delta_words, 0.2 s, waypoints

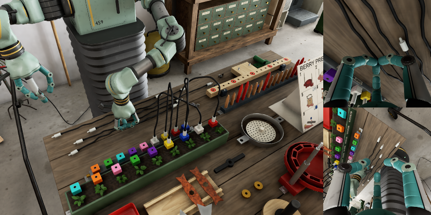R -388 503 577, 19 98 -3, -49 12 86, 38, tips 0 -27 147, 23 14 147, -23 14 146. L -154 770 672, 0 100 0, -43 0 90, 2, tips 0 11 132, 6 -5 132, -5 -6 131. Base. Camera 802, 0 70 72, 100 0 0

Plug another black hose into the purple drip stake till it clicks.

R down 1 ccw 8 tipleft 1 open 1t500499499i500500500m500500500 L right 6 up 56 away 8 tipaway 0 close 2t500493496i493506494m506506494 B500500500
